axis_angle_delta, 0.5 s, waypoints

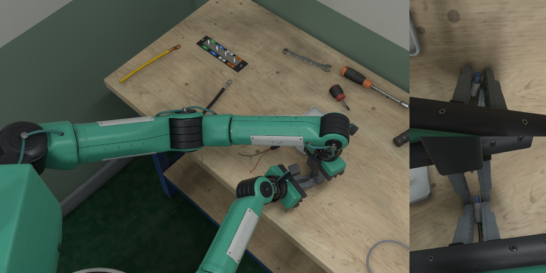R 743 308 17, 71 41 -57, 50 -87 0, 11. L 771 325 16, -9 -4 -99, 49 -87 -1, 17. Camera 565 -329 1225, -7 55 -83, 100 0 -8

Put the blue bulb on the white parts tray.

right position: 0.0 0.0 0.0; rotation: 1.00 -0.06 0.05 0.1; gripper: 0.0
left position: 0.2 0.2 0.1; gripper: 0.0
